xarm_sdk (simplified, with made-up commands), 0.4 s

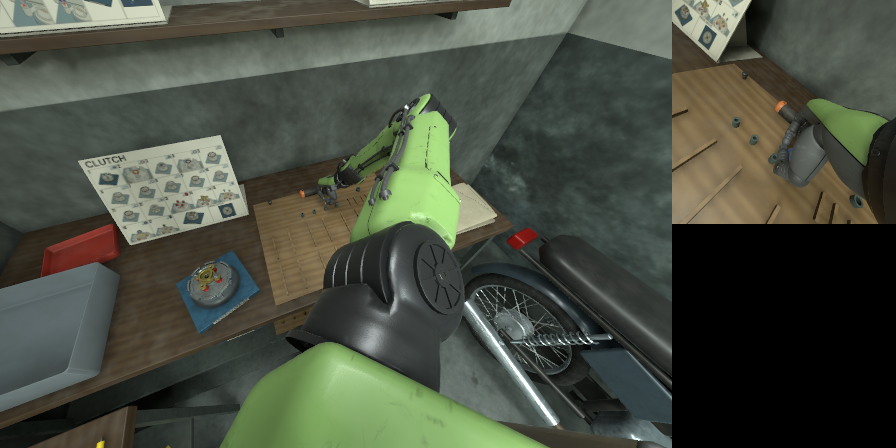R 364 -606 55, 5 13 -99, 90 -45 -1, 2, tips 18 34 106, 19 56 108, 7 45 63, -10 43 56. Base. Head -66 52. Camera 81 -70 691, 25 -56 -79, -91 -41 0
arm.set_servo_cartesian([364.0, -606.5, 55.1, -179.2, -8.2, 63.4])
arm.set_gripper_position(14)
arm.move_thumb(18.3, 33.8, 106.3)
arm.move_index(18.8, 56.3, 108.2)
arm.move_middle(6.7, 44.6, 63.1)
arm.move_ring(-10.0, 43.3, 55.6)
base.move(0.0, 0.0, 0.0)
head.move(-66.0, 52.1)

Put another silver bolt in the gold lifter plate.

arm.set_servo_cartesian([365.9, -606.5, 106.9, -179.0, -8.7, 63.8])
arm.set_gripper_position(4)
arm.move_thumb(18.3, 36.7, 104.2)
arm.move_index(19.6, 51.3, 106.1)
arm.move_middle(6.7, 44.7, 63.0)
arm.move_ring(-9.9, 43.4, 55.7)
